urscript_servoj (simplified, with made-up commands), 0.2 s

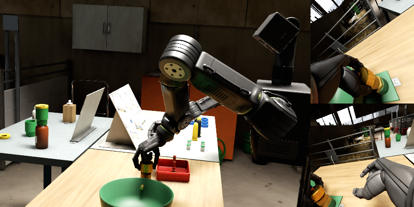R joints 78 59 -95 128 27 -31 124, 481 -53 961, 4 82 -57, 100 -5 0, 19, tips 13 17 105, 13 62 106, 5 37 62, -9 34 55, -18 33 50. L joints 125 21 -139 128 65 -67 136, 453 128 913, -1 0 -100, -89 -46 1, 38, tips 12 -15 104, 21 -66 105, 5 -65 105, -8 -33 49, -18 -33 45. Torso joints 682. Base. Camera 122 1198 1339, 28 -94 -18, -95 -29 6
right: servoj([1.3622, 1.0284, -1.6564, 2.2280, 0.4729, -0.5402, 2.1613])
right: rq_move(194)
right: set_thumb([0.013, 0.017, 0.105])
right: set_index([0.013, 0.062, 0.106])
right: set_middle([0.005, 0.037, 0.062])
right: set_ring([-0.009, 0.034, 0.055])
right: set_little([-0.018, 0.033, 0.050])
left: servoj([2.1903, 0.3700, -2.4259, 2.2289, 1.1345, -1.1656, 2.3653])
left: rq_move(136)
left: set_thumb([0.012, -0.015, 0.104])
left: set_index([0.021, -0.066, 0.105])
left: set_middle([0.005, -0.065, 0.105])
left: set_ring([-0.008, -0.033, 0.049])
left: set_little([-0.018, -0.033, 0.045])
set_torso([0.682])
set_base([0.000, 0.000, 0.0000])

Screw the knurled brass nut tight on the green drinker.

right: servoj([1.3578, 1.0304, -1.6557, 2.2289, 0.4669, -0.5388, 2.1634])
right: set_index([0.013, 0.061, 0.106])
left: servoj([2.1139, 0.6576, -2.3757, 2.3026, 0.8370, -0.9916, 1.8437])
left: rq_move(183)
left: set_thumb([0.016, -0.051, 0.090])
left: set_index([0.018, -0.045, 0.100])
left: set_middle([0.005, -0.046, 0.099])
left: set_ring([-0.008, -0.034, 0.049])
left: set_little([-0.017, -0.033, 0.044])
set_torso([0.683])
